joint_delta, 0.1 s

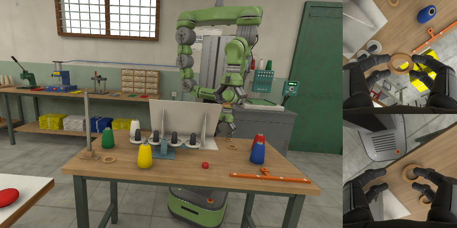R joints -81 3 1 84 145 109 143, 137 155 33, 0 -1 -100, 12 99 -1, 53, tips 19 -34 134, 18 35 134, -18 34 134, -18 -35 134. L joints 2 -22 82 55 115 154 7, 472 211 294, -1 0 -100, 27 96 0, 40, tips 19 30 131, 18 -26 130, -18 -27 130, -18 29 131. Torso joints 835. Base. Camera 1334 344 452, -87 -43 -25, -45 89 6

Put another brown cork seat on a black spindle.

R508552487439520460504501t500499501i500500500m500501500r500500500 L486517498490498506504485t500497498i500508497m500507498r500489496 B500500500
